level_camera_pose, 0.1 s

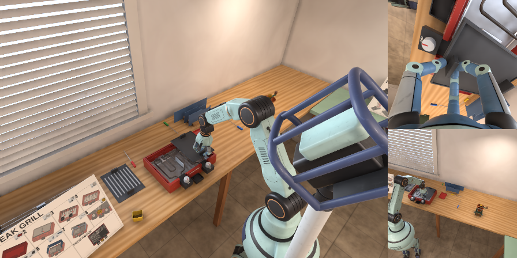R 89 966 959, -5 100 7, -62 -9 78, 10, tips 0 -22 145, 8 7 142, -2 7 144. Base. Camera 1103, 3 64 77, 100 -4 0
R522741490495600507438491578010t500500500i500500500m500500500 B500500500

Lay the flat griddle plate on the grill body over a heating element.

R522744489494600508434490575022t500528484i474483476m528478469
